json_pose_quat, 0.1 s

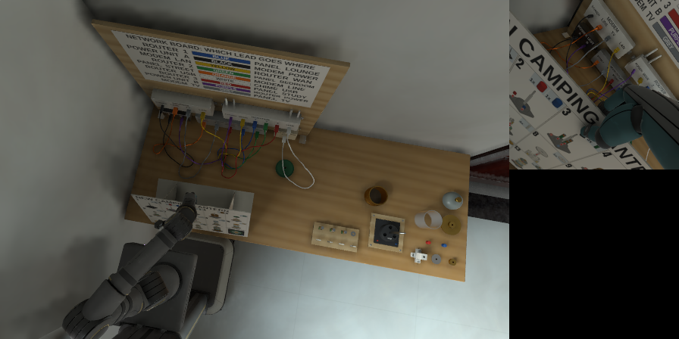R 359 -76 289, -18 -1 -98, 98 7 -18, 0, tips 13 33 104, 18 42 105, 3 42 105. Base. Camera 324 -296 1356, 19 2 -98, 18 -98 1
{"arm": {"position": [0.359, -0.076, 0.289], "rotation": [0.061, -0.679, -0.728, 0.065], "gripper": 0.000, "thumb": [0.013, 0.033, 0.104], "index": [0.018, 0.042, 0.105], "middle": [0.003, 0.042, 0.105]}, "base": [0.000, 0.000, 0.000]}

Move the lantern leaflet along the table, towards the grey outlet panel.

{"arm": {"position": [0.362, -0.076, 0.280], "rotation": [0.062, -0.679, -0.728, 0.066], "thumb": [0.018, 0.067, 0.083], "index": [0.015, 0.017, 0.090], "middle": [0.005, 0.028, 0.097]}}
